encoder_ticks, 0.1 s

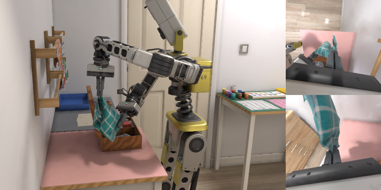R joints 33 -3 -68 109 3 -81 46, 374 171 211, 57 50 -65, 57 -81 -12, 2. L joints 110 48 -93 97 100 -100 -51, 462 235 383, 7 6 -100, 98 -19 6, 2. Torso joints 486. Base. Camera 572 1535 716, -22 -94 -25, -98 22 2
2423,2015,1270,3291,2081,1128,2569,2,3302,2589,994,3151,3184,905,1463,2,486,0,0,2048

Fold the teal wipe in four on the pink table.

2421,1990,1279,3278,2103,1090,2574,0,3284,2588,995,3139,3168,906,1353,0,486,0,0,2048
